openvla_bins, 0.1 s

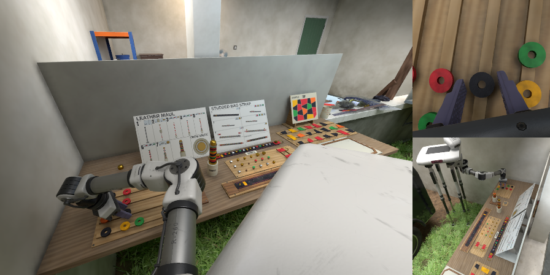R -324 296 655, 36 61 70, 65 38 -66, 44. Base. Head -51 30. Camera 1392, 0 -87 -50

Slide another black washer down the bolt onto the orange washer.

129 128 128 128 128 128 62 128 128 128 128 128
